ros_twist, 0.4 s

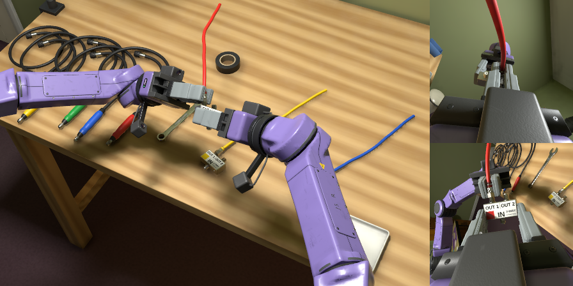R 575 47 1054, 4 91 -41, 61 -35 -71, 54. L 600 92 1071, 7 -91 40, -59 29 76, 10. Camera 92 -438 1865, 43 44 -79, 63 -77 -8

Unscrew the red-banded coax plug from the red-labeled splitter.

right_twist: {linear: {x: 0.000, y: 0.000, z: 0.000}, angular: {x: 0.00, y: 0.00, z: 0.00}}
right_gripper: {position: 0.044}
left_twist: {linear: {x: -0.004, y: 0.000, z: 0.004}, angular: {x: 0.27, y: 0.22, z: 0.14}}
left_gripper: {position: 0.007}
